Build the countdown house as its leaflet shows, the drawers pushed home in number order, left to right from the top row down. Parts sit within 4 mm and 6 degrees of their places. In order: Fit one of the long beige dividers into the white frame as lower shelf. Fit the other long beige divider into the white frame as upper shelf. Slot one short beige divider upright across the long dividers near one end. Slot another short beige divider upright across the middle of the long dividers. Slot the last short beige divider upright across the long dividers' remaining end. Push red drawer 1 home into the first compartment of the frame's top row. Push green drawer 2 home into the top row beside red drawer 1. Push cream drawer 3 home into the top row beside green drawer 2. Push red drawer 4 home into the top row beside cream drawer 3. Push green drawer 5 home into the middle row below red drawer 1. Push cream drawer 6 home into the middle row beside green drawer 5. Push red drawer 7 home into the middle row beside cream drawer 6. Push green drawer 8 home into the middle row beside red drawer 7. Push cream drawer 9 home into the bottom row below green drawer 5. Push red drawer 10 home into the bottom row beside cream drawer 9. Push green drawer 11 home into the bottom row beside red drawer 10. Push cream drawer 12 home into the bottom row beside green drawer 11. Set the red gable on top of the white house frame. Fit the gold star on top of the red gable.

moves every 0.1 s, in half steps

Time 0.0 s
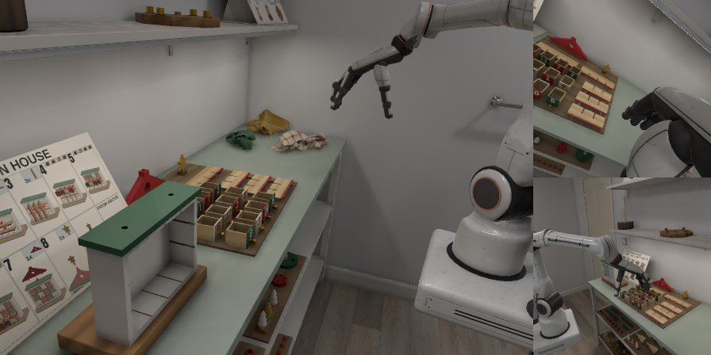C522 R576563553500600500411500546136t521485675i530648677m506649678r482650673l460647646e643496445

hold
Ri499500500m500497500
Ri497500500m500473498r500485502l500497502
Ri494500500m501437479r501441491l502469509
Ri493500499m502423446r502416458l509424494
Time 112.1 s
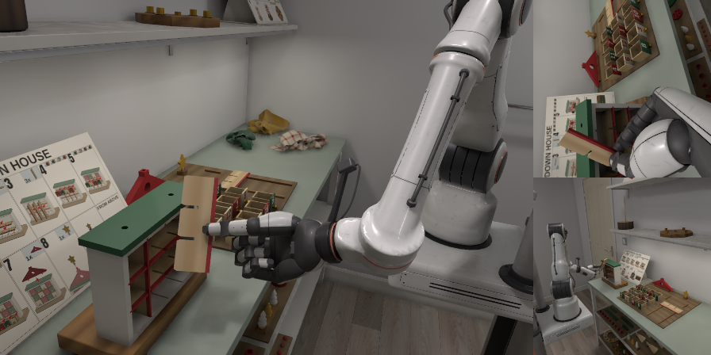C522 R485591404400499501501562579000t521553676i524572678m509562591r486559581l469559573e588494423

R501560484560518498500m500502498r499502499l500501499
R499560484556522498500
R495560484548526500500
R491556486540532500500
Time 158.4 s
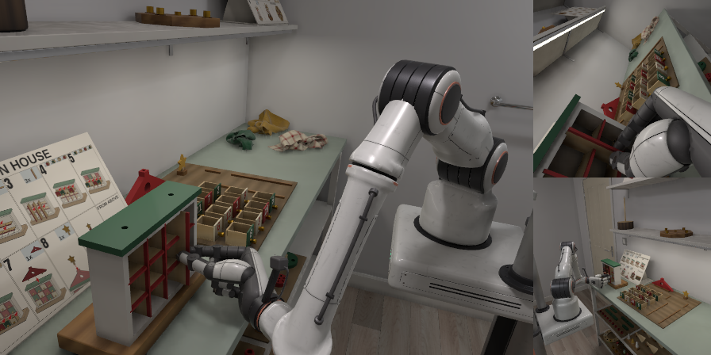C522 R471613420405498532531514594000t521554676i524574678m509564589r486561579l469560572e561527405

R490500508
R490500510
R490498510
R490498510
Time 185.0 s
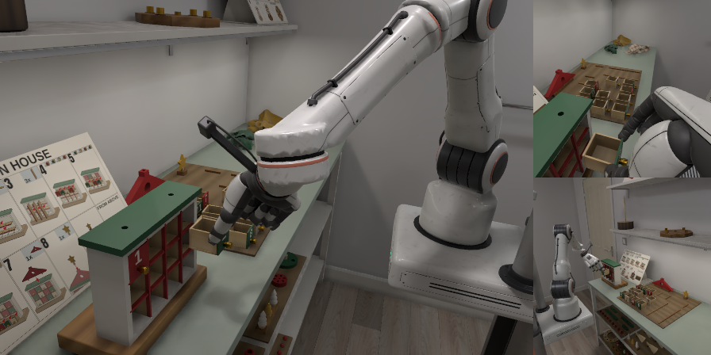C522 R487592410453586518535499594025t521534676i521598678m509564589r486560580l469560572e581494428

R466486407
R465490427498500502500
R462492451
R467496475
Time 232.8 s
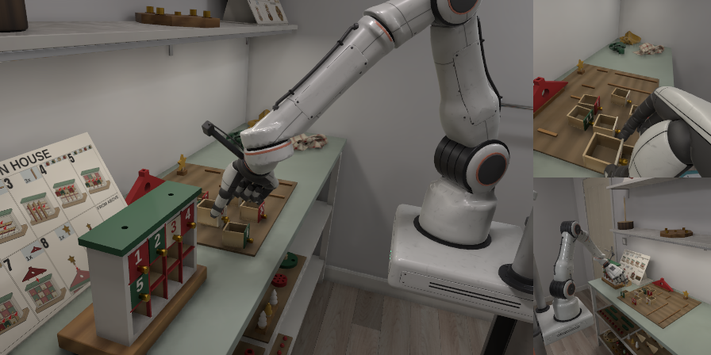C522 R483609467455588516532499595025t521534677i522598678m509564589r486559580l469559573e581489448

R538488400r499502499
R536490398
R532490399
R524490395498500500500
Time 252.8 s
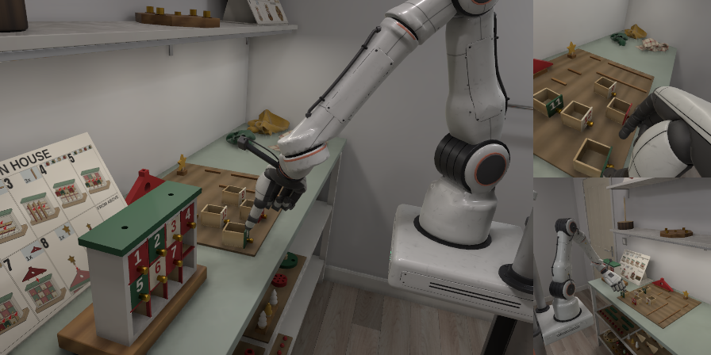C522 R502618475464593508521500598033t522528677i522604678m509562605r486557594l470555584e590484453

R500508498
R500520498500502500500
R498532498
R496536498
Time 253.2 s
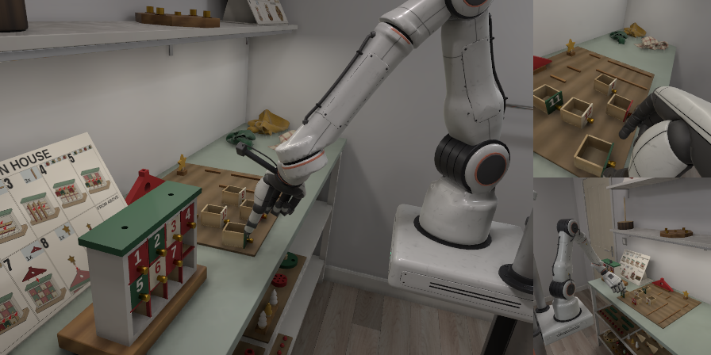C522 R501623475464593508522500597033t522528677i522604678m509562605r486557594l470555584e586486452

R492528500
R488514504
R488504504
R492500504
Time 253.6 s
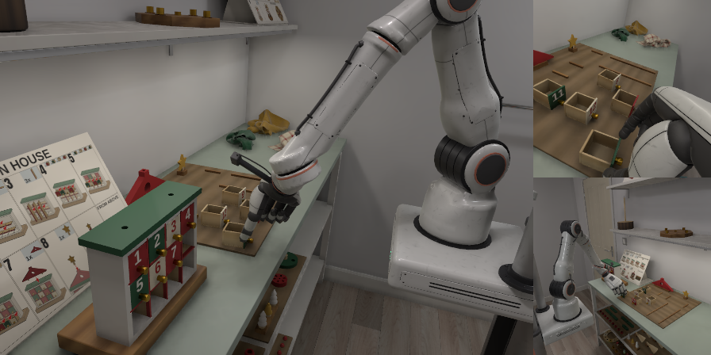C522 R498627475464593508522500597033t522528677i522604678m509562605r486557594l470555584e581488451

R496500502
hold
hold
hold
Rt500506500i500495500
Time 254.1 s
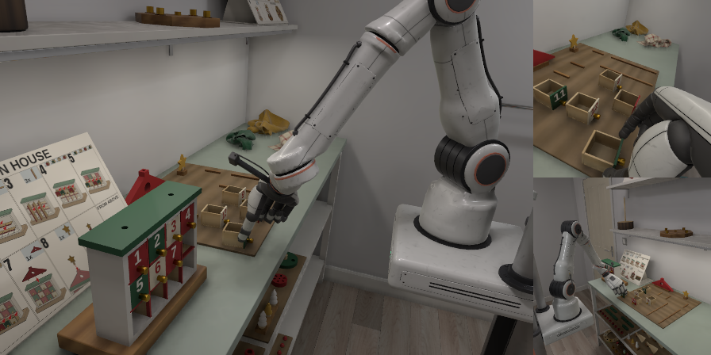C522 R498627475464593508522500598033t522529677i522604678m509562605r486557594l470555584e580488451

hold
R502498502t500506500i500495500
Rt500505500i500495500
Rt500503499i500496499
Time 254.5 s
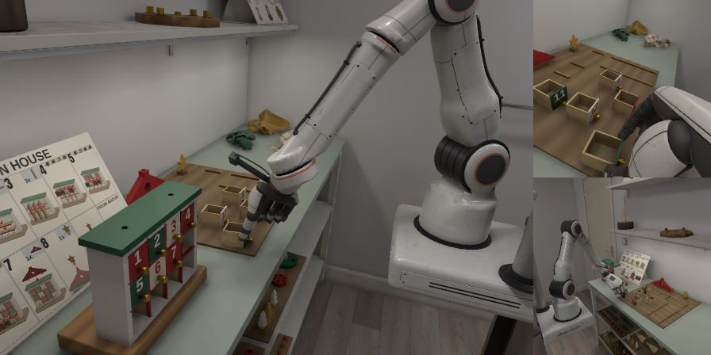C522 R498627475464593508522500598026t522534677i522601678m509562605r486557594l470555584e580488451

Rt500509498i501491498m500500497r500501497l500501497
Rt501514497i502486497m500500495r500500496l501500496
Rt501515496i502486497r500500496l501501496
R502494500t501516497i501485497m500500495r500500496l501501496
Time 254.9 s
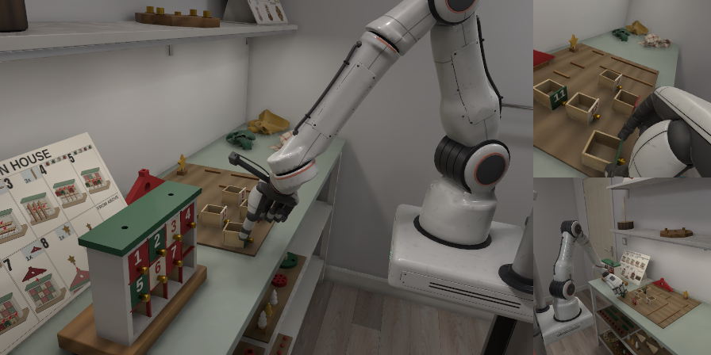C522 R498627475464593508522500597024t522535676i522599678m509562600r486557590l470556580e580488451

R502488500m500500496r500500496
R502472502t501515497m500500496r500501496l500501497
R502454502m500500496r500501496l500501497
R500440492502502502500m500500496r500501496l500501497
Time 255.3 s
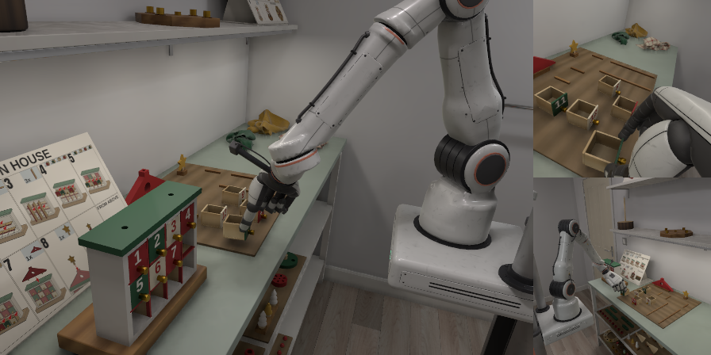C522 R498620475464593508522500597023t522536677i521599678m509562595r486558585l469558576e585486452

R499438476502504502500m500500496r500501496l500501497
R496446450500504502500m500501496r500501496l500501497
R491458422500506502500
R488472402500506502500m500502498r499502498
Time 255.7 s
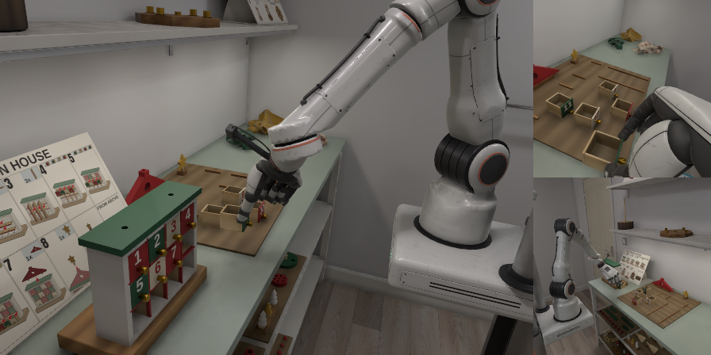C522 R496609462462592511526499596024t522536677i521599678m509563590r486559580l469559573e590485450

R488482392500506502500
R487486386500506502500
R485486386500506502500
R484488393498506502500
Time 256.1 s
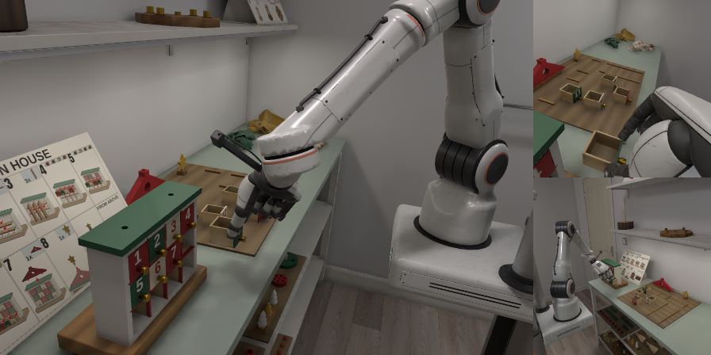C522 R493605438462591514531499595025t522535677i521599678m509564590r486560580l469559573e584488440

R482488399498504502500
R477490417498504502500
R472492443498504502500
R473494467498502502500
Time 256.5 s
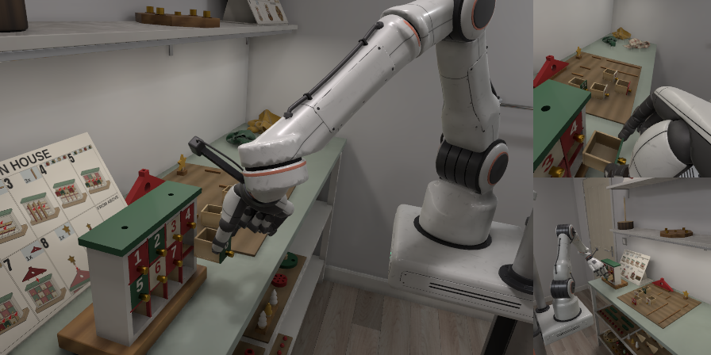C522 R488603422461591516535499594025t522535677i521599678m509564590r486560580l469559573e578494431

R482496489
R492498498
R498498502
hold
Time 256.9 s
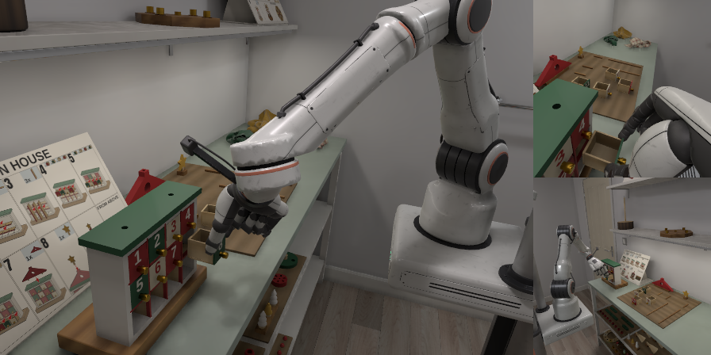C522 R486603421461591515535500594025t522535677i521599678m509564590r486560580l469559573e576496430

hold
hold
R498500502
R494500502
R490500504498500498500
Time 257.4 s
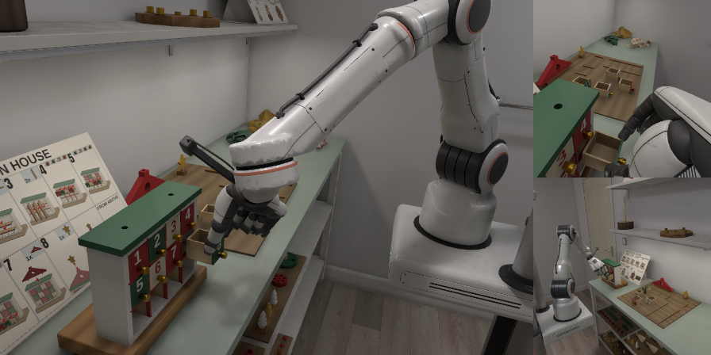C522 R485603421461591515535500594025t522535677i521599678m509564590r486560580l469559573e576496430

R486498505
R480498507
R476500509
R471500513
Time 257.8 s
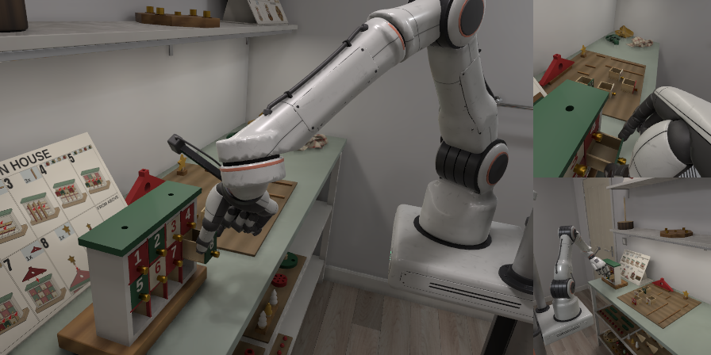C522 R480604422462591514535500594025t522535677i521599678m509564590r486560580l469559573e573497430

R467500515
R471500513
R480500509
R490498504
